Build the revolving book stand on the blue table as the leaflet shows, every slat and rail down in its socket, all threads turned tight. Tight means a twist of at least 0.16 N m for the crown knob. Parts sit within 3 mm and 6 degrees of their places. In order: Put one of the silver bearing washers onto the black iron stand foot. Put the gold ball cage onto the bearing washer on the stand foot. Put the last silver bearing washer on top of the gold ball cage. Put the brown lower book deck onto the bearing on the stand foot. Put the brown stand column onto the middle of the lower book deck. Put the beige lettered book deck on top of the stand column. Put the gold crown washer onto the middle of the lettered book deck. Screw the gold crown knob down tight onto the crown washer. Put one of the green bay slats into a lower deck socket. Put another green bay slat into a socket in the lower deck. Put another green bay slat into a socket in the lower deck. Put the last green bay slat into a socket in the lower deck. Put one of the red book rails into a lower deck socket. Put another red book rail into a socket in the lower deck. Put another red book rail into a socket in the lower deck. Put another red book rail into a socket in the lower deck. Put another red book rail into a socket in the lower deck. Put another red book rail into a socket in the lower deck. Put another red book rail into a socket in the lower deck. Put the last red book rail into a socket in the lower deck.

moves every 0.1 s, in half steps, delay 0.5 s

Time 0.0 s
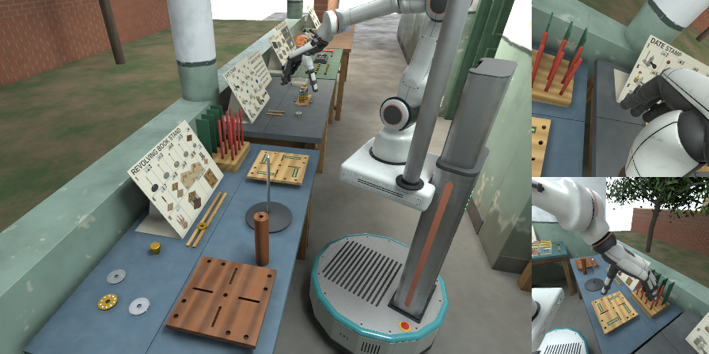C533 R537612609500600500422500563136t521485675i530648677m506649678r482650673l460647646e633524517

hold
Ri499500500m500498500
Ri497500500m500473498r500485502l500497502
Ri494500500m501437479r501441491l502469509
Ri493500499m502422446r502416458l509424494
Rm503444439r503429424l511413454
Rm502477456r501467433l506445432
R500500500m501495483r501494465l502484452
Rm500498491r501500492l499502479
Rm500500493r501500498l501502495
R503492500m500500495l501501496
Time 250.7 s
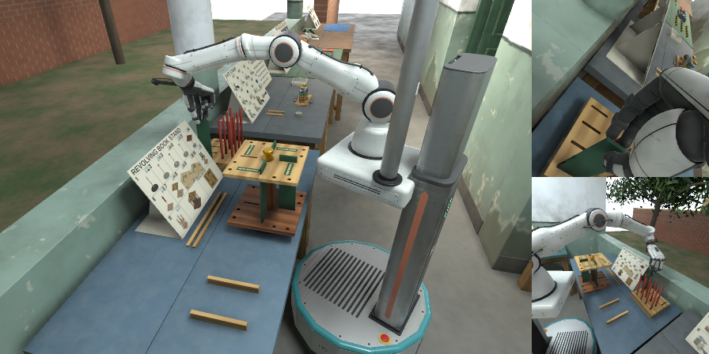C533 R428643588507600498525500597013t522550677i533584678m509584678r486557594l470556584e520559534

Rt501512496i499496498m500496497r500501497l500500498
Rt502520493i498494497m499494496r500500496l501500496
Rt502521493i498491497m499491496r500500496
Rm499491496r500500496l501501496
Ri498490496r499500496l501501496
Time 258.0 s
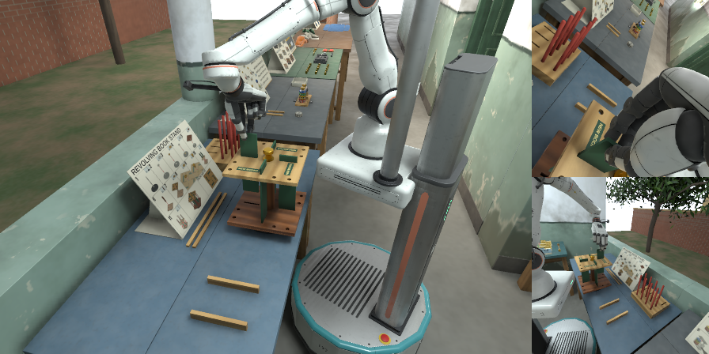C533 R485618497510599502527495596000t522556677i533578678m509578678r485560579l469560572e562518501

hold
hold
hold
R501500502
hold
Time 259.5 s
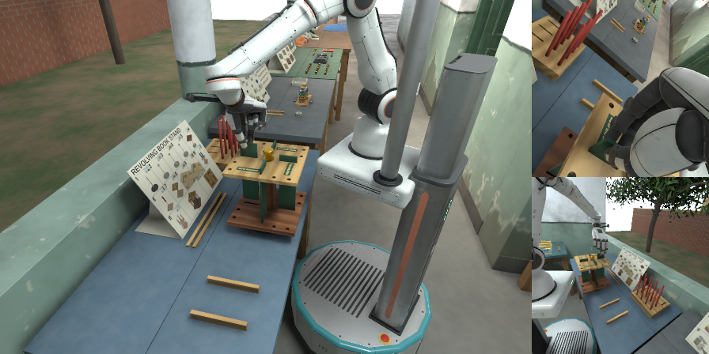C533 R484625497509600501527496596000t522556677i533578678m509578678r485560579l469560572e561519500

R503510500
R503510500
R501508502
R503498500
hold
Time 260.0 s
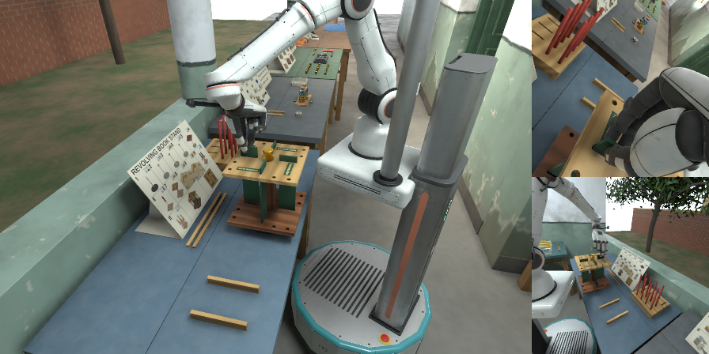C533 R485628497510599502527495596000t522556677i533578678m509578678r485560579l469560572e559520499

hold
hold
hold
hold
R501494502
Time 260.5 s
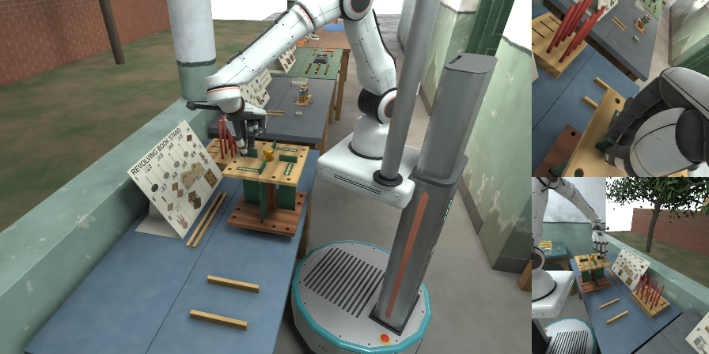C533 R485630497510599502527495596000t522556677i533578678m509578678r485561579l469560572e558520499

R501490502
R501488502
R501490502
hold
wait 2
R504498502
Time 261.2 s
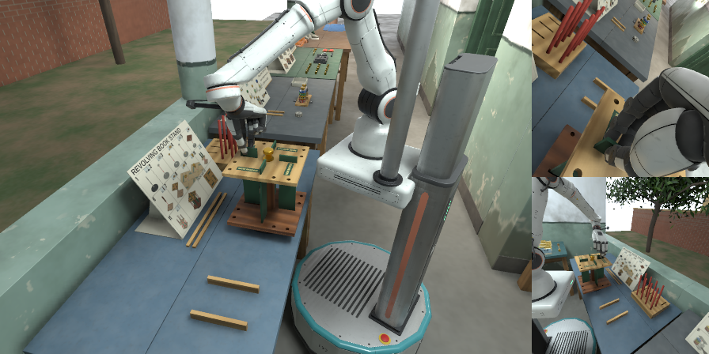C533 R485629497510599502527495596000t522556677i533578678m509578678r485561579l469560572e559520499

hold
R504502502500500503500
R504508502
R503510500
R503510500
R501508502
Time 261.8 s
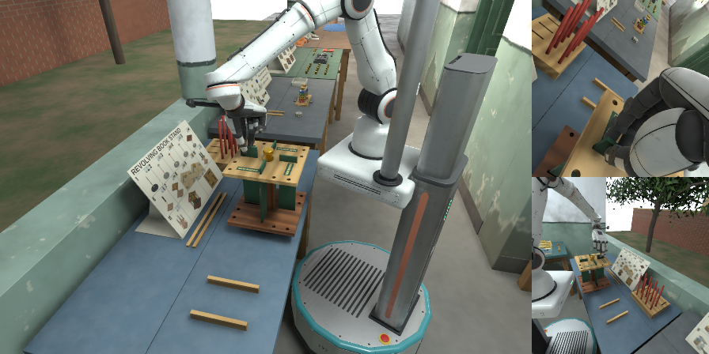C533 R485628497510599502527495596000t522556677i533578678m509578678r485561579l469560572e559519499

R503498500
hold
hold
R503498503
hold
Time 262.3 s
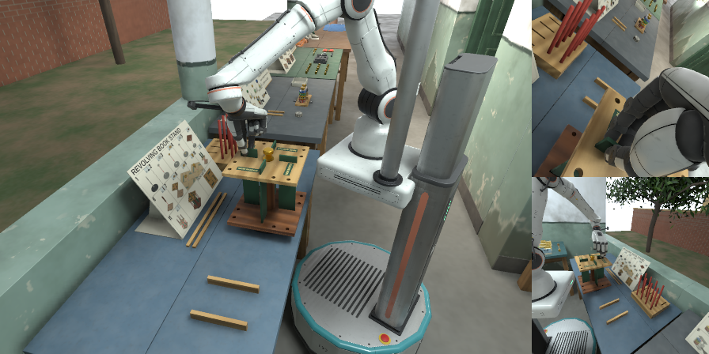C533 R485630497509600502527496596000t522556677i533578678m509578678r485561579l469560572e559519499

hold
R503494500
R503490500
R501488502
R501490502
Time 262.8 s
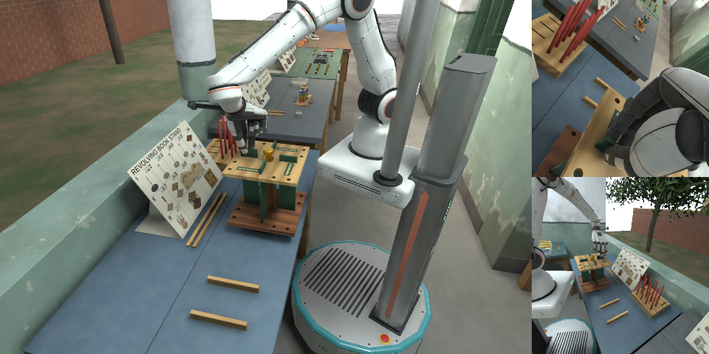C533 R485630497509600502527495596000t522556677i533578678m509578678r485561579l469560572e559520499

hold
hold
hold
hold
hold
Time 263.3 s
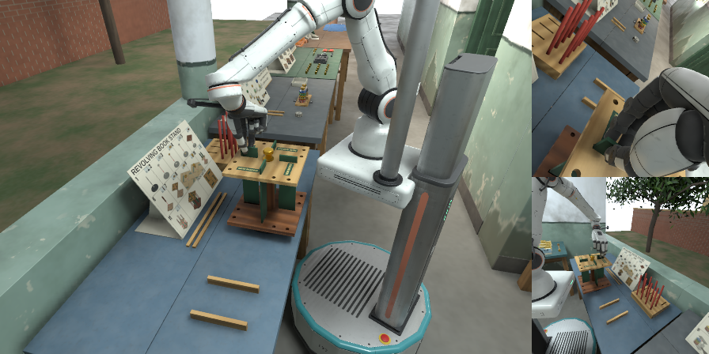C533 R485628497509600502527496596000t522556677i533578678m509578678r485561579l469560572e560519499

R504502502
R504506502
R501510502
R501510502
R501510502
R503498500
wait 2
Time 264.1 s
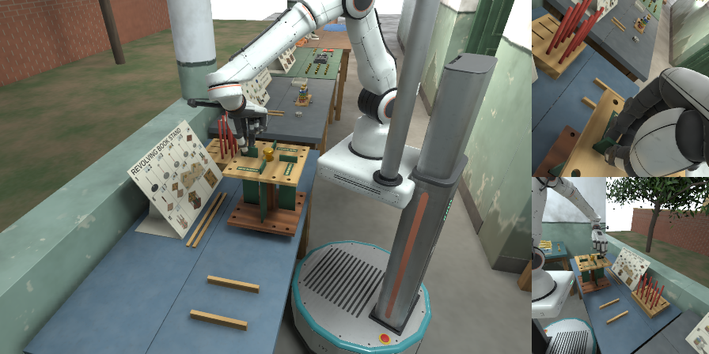C533 R485629497509600502527496596000t522556677i533578678m509578678r485561579l469560572e560519499

hold
hold
hold
R503494503
R503490503
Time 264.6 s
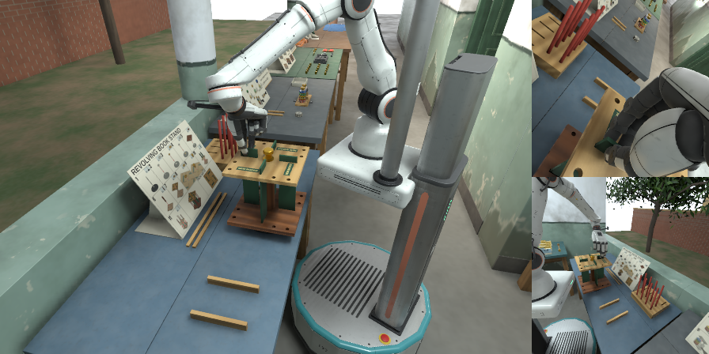C533 R485630497509600502527496596000t522556677i533578678m509578678r485561579l469560572e559519499

R501488502
R503490500
R503494500
hold
hold
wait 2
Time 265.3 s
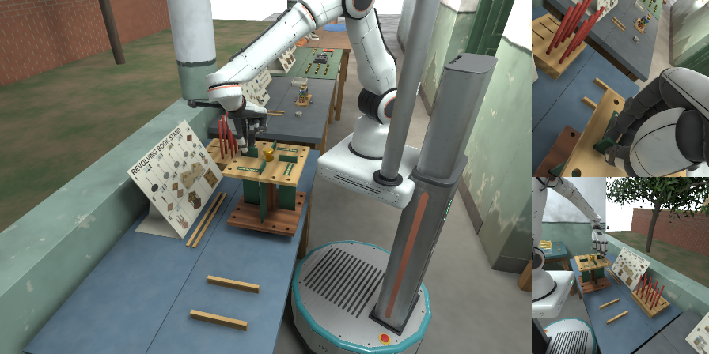C533 R485629497509600502527496596000t522556677i533578678m509578678r485561579l469560572e560519499

R501502502
R501508502
R503510503
R504510502
R503508500t502518494
R501508502
R501508502
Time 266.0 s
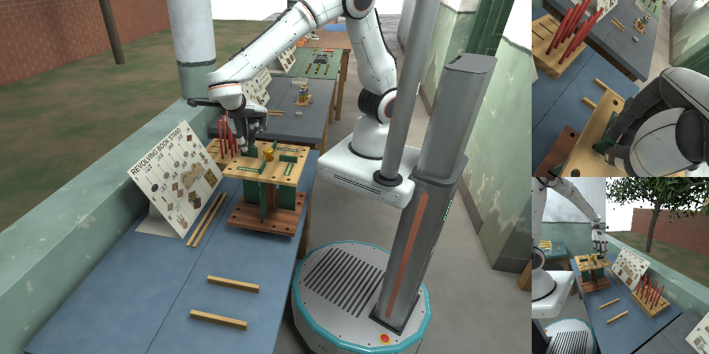C533 R485628497509600502527495596000t522556677i533578678m509578678r485561579l469560572e560519499

R501510502
R503508500
R501498502
hold
hold
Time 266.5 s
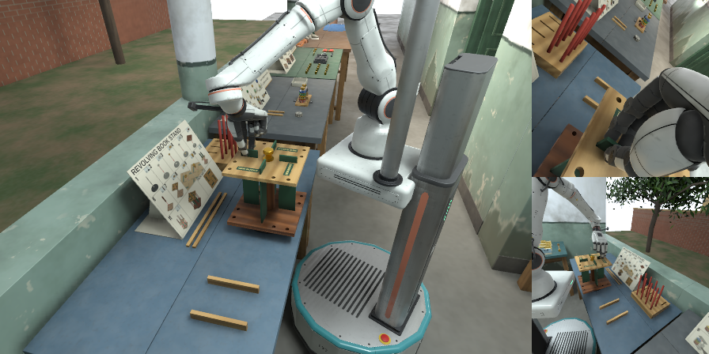C533 R485631497509600502527495596001t522556677i533578678m509578678r485561579l469560572e559520499

hold
hold
hold
Rt502517495i499491497m499491496
R503498500t501507498i499496499m499496498
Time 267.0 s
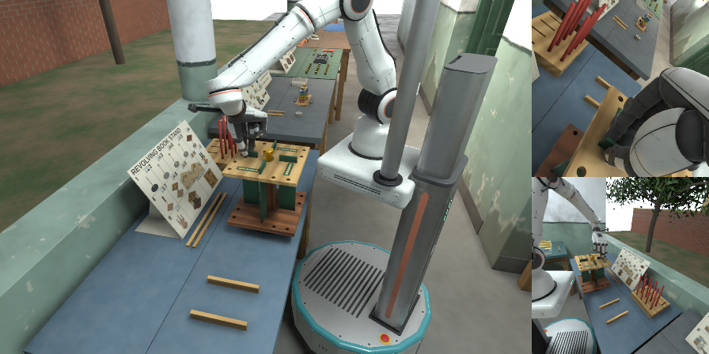C533 R485633497509600502527496596001t522556677i533578678m509578678r485561579l469560572e558520499

Rt500499500i500501500m500501500
hold
Rt500499500i500502500m500502500
Rt500498500i500502500m500502500
Rt500496500i500504500m500504500
Rt500490500i500509500m500508500r500498506l501497504
Rt500492500i500507500r500498505l500498504
Rr500497509l500499506
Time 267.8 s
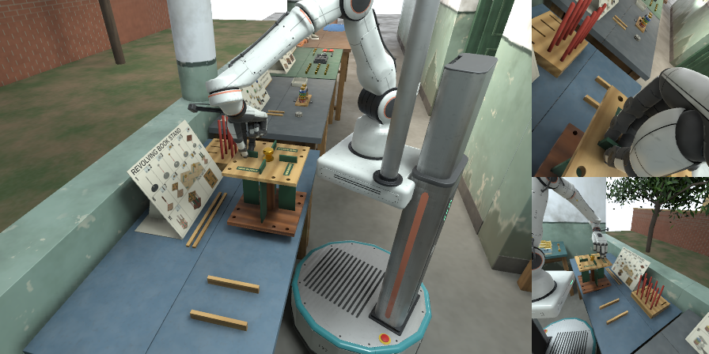C533 R485632497509600502527496596004t522554677i534579678m509579678r485561579l469560572e558520499

Rr500499506l501499503
Rr500500505l502497505
Rr500500503l502498504
Rr500500503l501499504
Rr500500503
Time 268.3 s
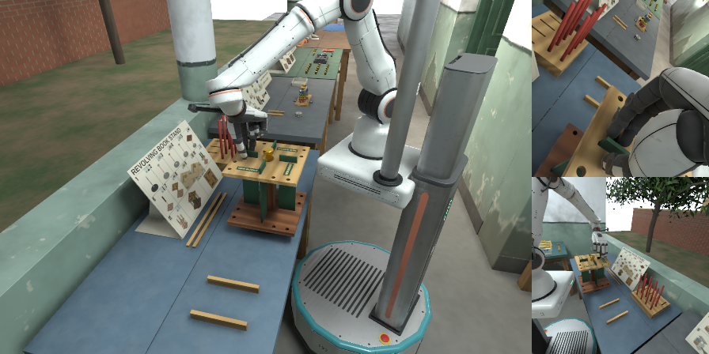C533 R485632497509600502527496596022t522545677i533588678m509588678r486559584l469557576e558520499

R501486502r500499502l500500502
R503472503
R499458511
R495450522500500503500
R480464554498498504500
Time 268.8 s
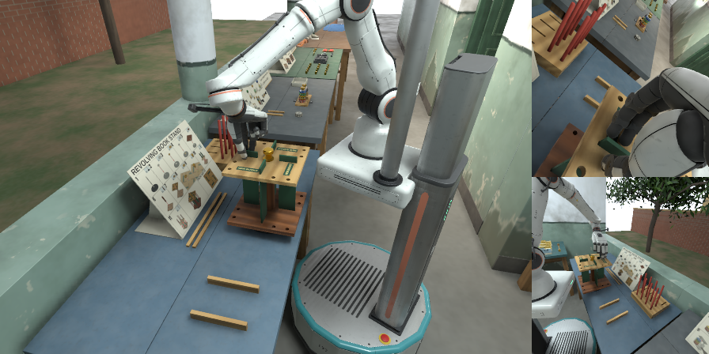C533 R485632497509600502527496596023t522544677i534588678m509588678r486558592l470555583e558520499

R462488592498498504500
R453506618500500503500
R451510625500500503500
R451510628501500504500
R449510629502500506500
